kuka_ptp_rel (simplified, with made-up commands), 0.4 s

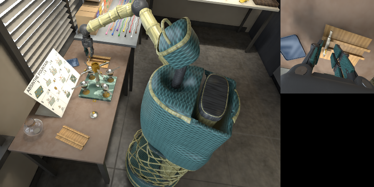R joints 120 36 30 79 127 59 93, 869 -397 845, 0 0 -100, -96 -28 0, 34. Torso joints 571. Base. Camera 34 593 1869, 19 -59 -78, -92 -39 7

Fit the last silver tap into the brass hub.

PTP_REL {A1 -2.31, A2 -0.13, A3 -0.06, A4 -0.57, A5 -0.54, A6 -1.92, A7 -0.01}
